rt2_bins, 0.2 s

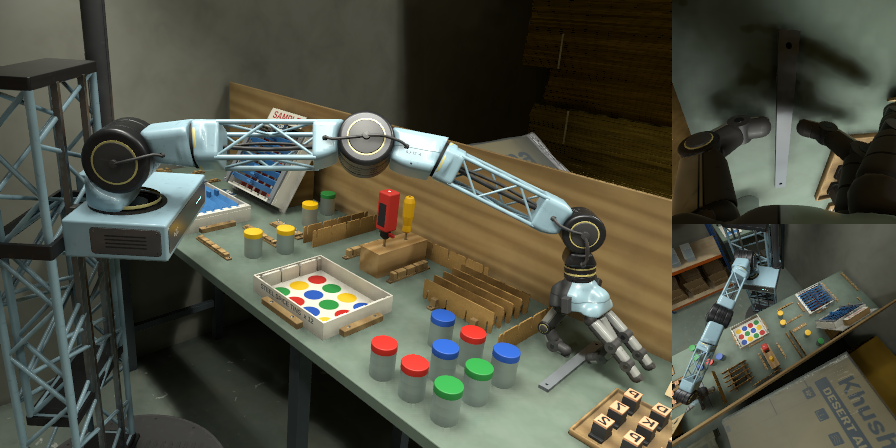R 1031 -147 10, 14 -16 -98, 66 -72 21, 31, tips 0 -28 158, 30 125 157, 0 26 160, -30 124 157. Base. Camera 480 -1136 672, 2 93 -37, 100 0 6

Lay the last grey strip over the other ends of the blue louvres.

0 128 128 126 128 128 128 202 128 128 128 128 128 128 128 128 128 128 128 128 128 128 128
